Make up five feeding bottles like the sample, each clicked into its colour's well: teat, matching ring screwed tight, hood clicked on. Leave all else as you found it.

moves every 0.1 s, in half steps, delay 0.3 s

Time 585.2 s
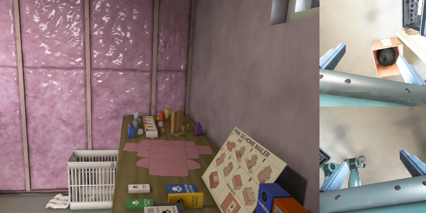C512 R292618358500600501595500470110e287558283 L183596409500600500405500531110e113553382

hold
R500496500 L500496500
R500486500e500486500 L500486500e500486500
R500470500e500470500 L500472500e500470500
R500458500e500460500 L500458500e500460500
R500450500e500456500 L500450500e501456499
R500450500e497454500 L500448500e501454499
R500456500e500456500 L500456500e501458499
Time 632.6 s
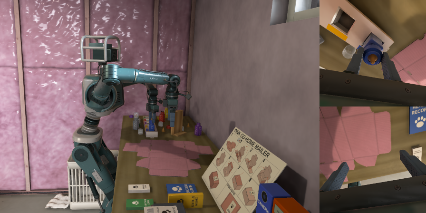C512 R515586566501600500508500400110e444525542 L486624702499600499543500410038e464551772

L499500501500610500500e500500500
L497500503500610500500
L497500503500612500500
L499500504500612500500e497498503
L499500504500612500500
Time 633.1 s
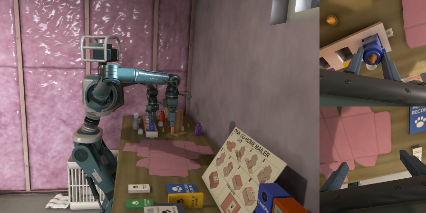C512 R515586566501600500508500400110e444525542 L486624701499600500442499419038e464551772

L499500504500612500500
L500500503500610500500
L502500504500610500500e497498503
L502500504500612500500
L502500504500612500500
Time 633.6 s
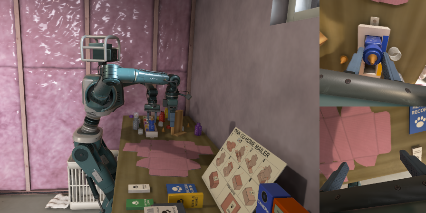C512 R515586566501600500508500400110e444525542 L485624701500600500401500512038e464551772

L502500504500610500500e497496503
L502500504500610500500
L503500503500612500500
L503500503500612500500
L503500503500610500500e499496501
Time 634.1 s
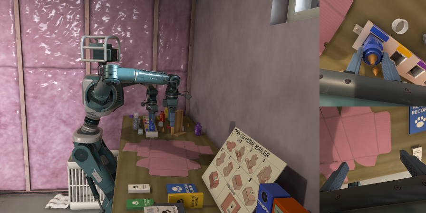C512 R515586566501600500508500400110e444525542 L485624701500600499462500593038e464551772

L503500503500610500500
L501500501500612500500
L503500500500604500500
L503500500500564500500
L501500501500522500500
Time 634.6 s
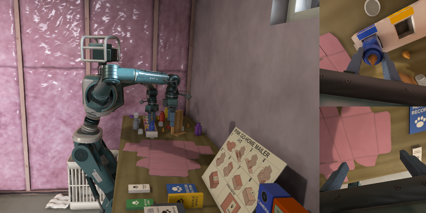C512 R515586566501600500508500400110e444525542 L485624702500600499563501578038e463552772

hold
hold
L501500499500498500511
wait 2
L500500500500500500500
hold
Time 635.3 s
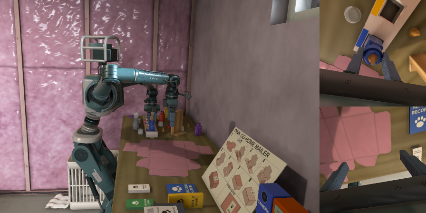C512 R515586566501600500508500400110e444525542 L485624702499600499593501538038e463553772

hold
hold
L500500500
L500500500500492500500
L500500500500452500500e500494500
L500500500500410500500
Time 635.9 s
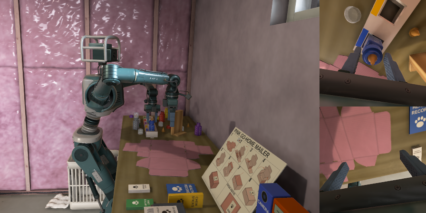C512 R515586566501600500508500400110e444525542 L485624702500600499593501538049e463553772

L500500500500392500500
L500500500500390500500e501496496
L500500500500388500500
L500500500500388500500
L500500500500388500500
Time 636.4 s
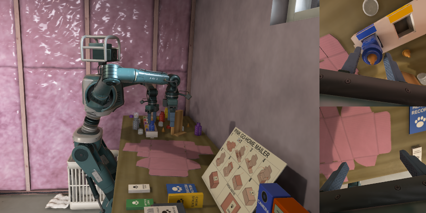C512 R515586566501600500508500400110e444525542 L486624702500600500548501587049e464552772

L500500500500388500500e500494500
L500500500500390500500
L500500500500390500500
L500500500500388500500
L500500500500388500500e500496500
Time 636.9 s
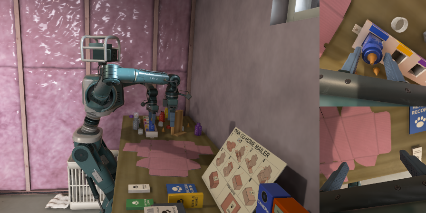C512 R515585566501600500508500400110e444525542 L486624702500600500446500584049e464552772

L500500500500388500500
L500500500500388500500
L500500500500388500500e499498501
L500500500500388500500
L500500500500390500500
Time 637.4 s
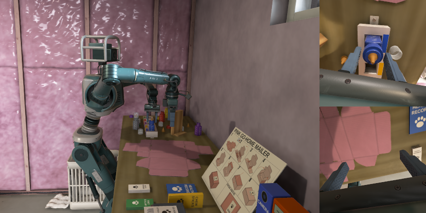C512 R515586566501600500508500400110e444525542 L485624702499600500400499494049e464551772

L500500500500390500500e500498500
L500500500500388500500
L500500500500388500500
L500500500500388500500e501496496
L500500500500388500500
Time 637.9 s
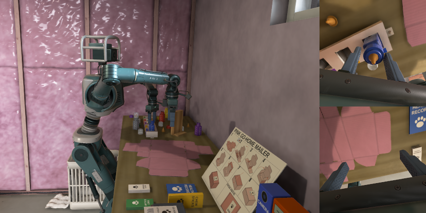C512 R515585566501600500508500400110e444525542 L486624702499600499457499410049e463551772

L500500500500388500500
L500500500501390501500
L500500500501390501500e501492499
L500500500500388500500
L500500500500388500500
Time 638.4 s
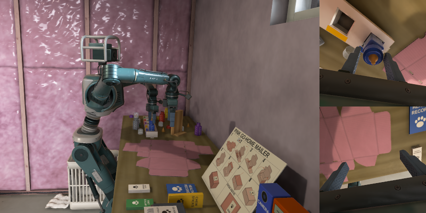C512 R515586566501600500508500400110e444525542 L486624702500600499559500419049e463551772

L500500500500396500460
L500500500500436500460
L500500500500478500460
L500500500500496500460
hold
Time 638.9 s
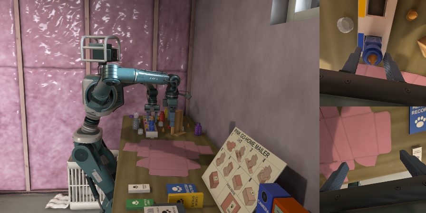C512 R515586566501600500508500400110e444525542 L486624702500600499600500505043e463551772

hold
L500500500500548500500e501492496
L501500499500596500500
L500500500500610500500
L500500500500612500500
L500500500500612500500
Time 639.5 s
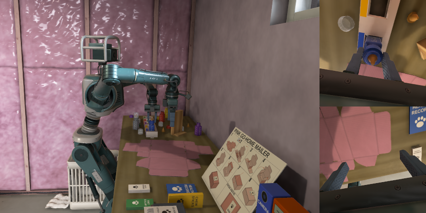C512 R515586566501600500508500400110e444525542 L485624702500600499600500495039e463550772

L500500500500612500500e501500499
L499500501500612500500
L499500501500612500500e499496501
L499500501500614500500
L500500500500470500500
